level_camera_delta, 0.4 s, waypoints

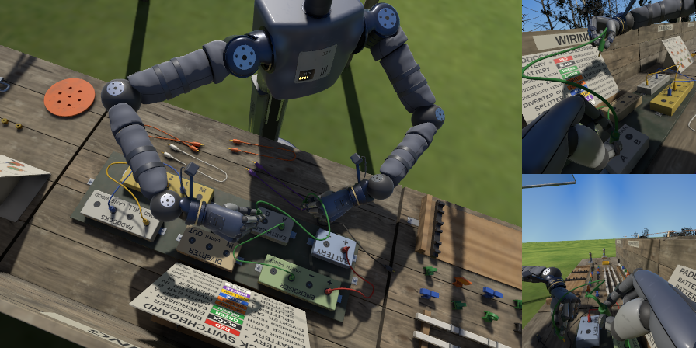R 57 760 246, 73 61 31, 64 -44 -63, 2, tips 15 35 124, 16 60 126, 7 46 62, -10 43 56, -22 42 50. L 219 901 329, -57 80 19, 69 34 64, 3, tips 19 -33 124, 18 -56 126, 6 -45 63, -10 -43 56, -22 -41 51. Base. Camera 1081, 8 90 43, 100 -9 0

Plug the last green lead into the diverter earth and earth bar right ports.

R500500501500500500498t501512496i502487496r500499500l501499501 L499499501500500500497t502478491i502521490m500501500r500500499l501501501 B500500406
